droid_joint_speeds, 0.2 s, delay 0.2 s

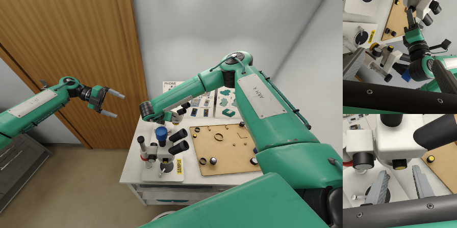R joints 103 19 -121 104 -111 97 125, 603 -166 206, 36 -59 -72, -69 -69 23, 41. L joints 81 37 -78 76 -41 77 -151, 646 97 327, -29 -81 -50, 9 -55 83, 110. Torso joints 714. Base. Camera 136 -24 691, 70 -22 -68, -30 -95 0

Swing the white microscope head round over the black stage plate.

[0.06, -0.01, 0.02, 0.04, 0.08, 0.00, -0.05, 0.63, 0.00, 0.00, 0.00, 0.01, 0.00, 0.00, 0.00, 0.00, -0.003, 0.000, 0.000, 0.00]
